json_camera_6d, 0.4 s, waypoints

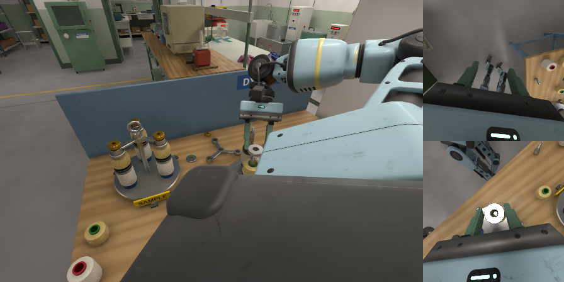R 126 15 528, -9 99 5, -99 -9 11, 45. L -386 323 9, 0 79 61, 11 -61 79, 64. Base. Head -66 38. Camera 577, 0 -79 -61
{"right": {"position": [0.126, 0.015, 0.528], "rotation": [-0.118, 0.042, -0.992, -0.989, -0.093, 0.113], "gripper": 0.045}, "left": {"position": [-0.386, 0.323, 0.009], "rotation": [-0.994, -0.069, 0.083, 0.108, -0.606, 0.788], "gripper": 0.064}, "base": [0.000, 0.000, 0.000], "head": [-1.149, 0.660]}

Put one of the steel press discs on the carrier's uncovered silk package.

{"right": {"position": [0.126, 0.029, 0.539], "rotation": [-0.118, 0.042, -0.992, -0.989, -0.093, 0.113], "gripper": 0.035}, "left": {"position": [-0.386, 0.323, 0.009], "rotation": [-0.994, -0.069, 0.083, 0.108, -0.606, 0.788], "gripper": 0.064}, "base": [0.000, 0.000, 0.000], "head": [-1.149, 0.660]}
